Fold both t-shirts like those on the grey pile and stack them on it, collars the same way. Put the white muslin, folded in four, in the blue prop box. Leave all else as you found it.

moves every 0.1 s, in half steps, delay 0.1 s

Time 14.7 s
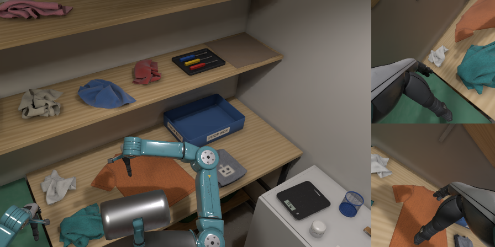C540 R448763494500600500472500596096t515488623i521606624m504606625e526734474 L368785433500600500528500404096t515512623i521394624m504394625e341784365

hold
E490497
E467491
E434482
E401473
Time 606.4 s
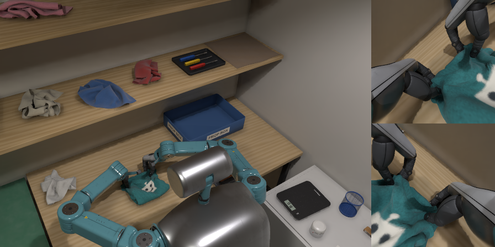C540 R465820531492598480432509573006t515532625i522552625m504554625e558779533 L439821514517598496537489408002t517463624i523444625m506448626e406765428

Rt504536483
hold
R502502501i498476488m500487494 L498500499
R503494502502500501500t504536483 L498492499500502500500
R504484500 L499482497503502499500
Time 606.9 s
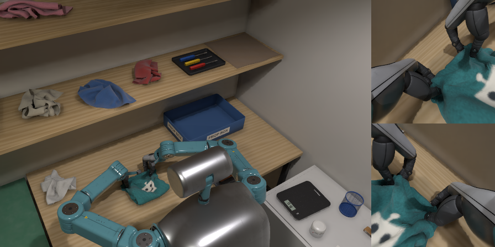C540 R465820531492598480433510573005t515533624i521552626m505555625e558778533 L439821513517598495537489408002t517463624i523444625m505448626e406764428

R504478498502498504500t504537483i498475488 L500476496504502500500t502472488i497519492m499511494
R504474498502498504500 L500474496504502500500t501479492i497514495m499509496
R504472498504498505500m499487493 L500472496506500501500t500483494i496511496m500508496
R505472496505498503500i498475487m499486493 L501470494505500503500t500482494
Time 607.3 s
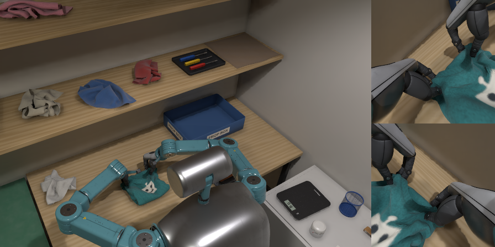C540 R466816531490598482432507573005t515533625i521551626m505554626e559777534 L440817513517598498535492407002t517464625i525445626m503448626e405763426

R506472494506498501500t505538482 L504472490505500503500
R507474493506498501500i498474487 L506474490505500503500
R508474491507496504500 L506474490505500503500
R510476492507496504500 L507474488505500503500
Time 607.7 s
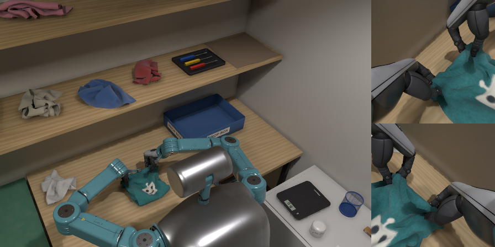C540 R467810530488598486430502572004t515533625i521552626m501552625e561775534 L440810511515599502536497407003t516464625i522444626m504449626e404761424

R511478490506498501500 L507476488505500503500
R508480491504498500500t505539482 L505480489505500503500
R505484492504498500500 L504484490503500502500
R505492496 L503490495502500501500
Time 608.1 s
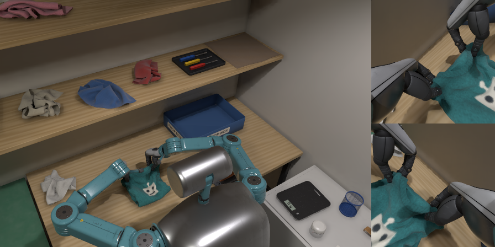C540 R468805528486599490429497570004t515533625i521552626m501552625e562773535 L442805509513599506536501407003t516464625i522444626m504449626e404759422

R503498499
Rm504487494 Lt501478492i498514494m501508496
Lt502475490i498517493m501510495
R500498500i497473486 L501500498t502470487i498520491m501511494
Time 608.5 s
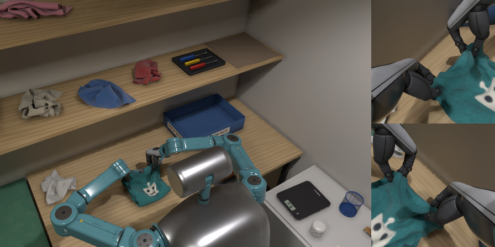C540 R469804527486599491429496570004t515533625i521552626m502553626e562773535 L442804509512599507536502407002t516464625i522444626m504449626e403759421

R503490495502500501500 L503492495502500501500t503468484i498522489m500513493
R505482492503498502500 L506482490t502469485i498521490m500512493
R509476486503498502500m502486492 L509474486503500502500t501476490i497516493m498510495e498482492
R510472485503498502500e505480503 L510472485503500502500t499482494i499512496m496507497
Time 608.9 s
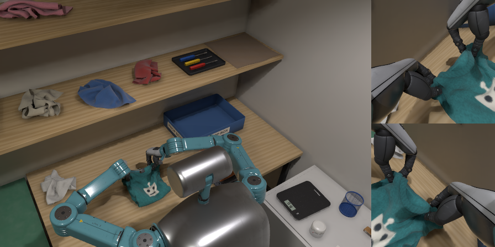C540 R469802526486599492428495570005t515533625i522552626m503553626e563772535 L443802507512599508536503407002t518463625i522444626m509449626e403758420

R511472483503498502500 L512472481505500503500
R513472480503496502500 L513472480
R514472478503498502500 L514472478503500502500t500481493m499508496
R513472480504498500500 L516474479503500502500
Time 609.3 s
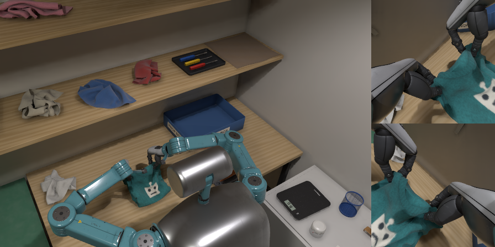C540 R472796523484599495427492568004t516533625i522551626m509553626e564768536 L445796504510599511536507407002t517464625i522444626m505449626e403754418

R513474480504498500500 L516476479
R516478479504498500500 L516478479501500503500i498513495
R516482482503498499500 L514482481501500503500
R512486484 L513486482502500501500
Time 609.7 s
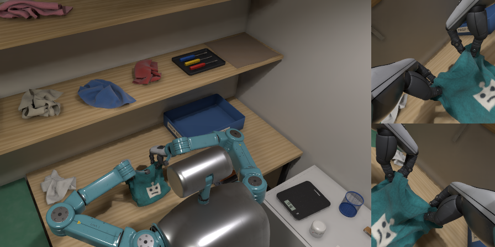C540 R475791518483599498427489567004t516533625i522551626m509553626e564765536 L448791499508599513536509407002t517464625i522444626m503449626e403752417

R506492490500498500500 L506492490
hold
hold
hold
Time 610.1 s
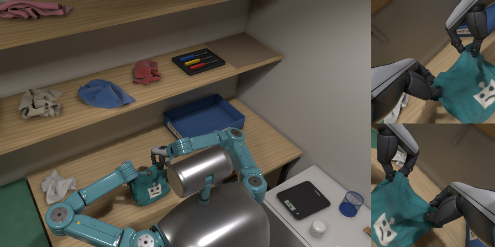C540 R476789516483599498426488566004t516533625i522551626m509553626e564764536 L450789497507599514536510407002t517464625i521444626m503449626e403751416

hold
R500498500 L500498500
R501486498e496512495 L501488498e501518503
R501468498502500501500e490518486 L501470498502502501500e503530507
R501456498e487516480 L501456498e509528508
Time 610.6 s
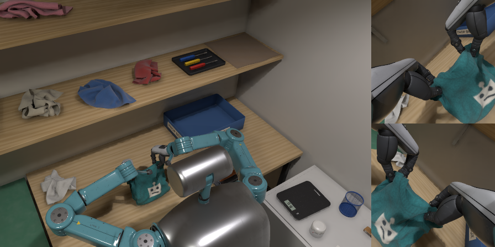C540 R477786516483599498426488566004t516533625i522551626m509553626e564765536 L450787497508599514535510407002t517464625i521444626m503449626e403752416

R501454498e485510474 L499452497e514522511
R500458500e488506474 L500458500e517518511
R499470502e491506473 L499470502e519518507
Re489520476 L498488503498498499500e517530511
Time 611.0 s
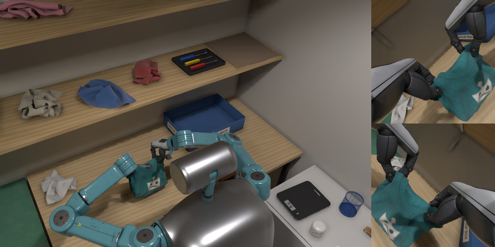C540 R477777516483598499426488566004t516533625i522551626m509553626e561767531 L450777497507599514535511407002t517464625i521444626m503449626e405757418

R499500502 Le511528509
hold
R501498503500500500500 L500498500
hold
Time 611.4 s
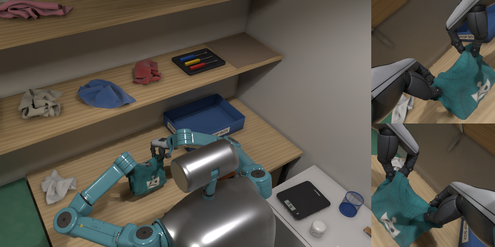C540 R476777516483599499426488566004t516533625i522551626m509553626e560770528 L450777497508599514536510407002t517464625i521444626m503449626e408762420

hold
hold
hold
hold
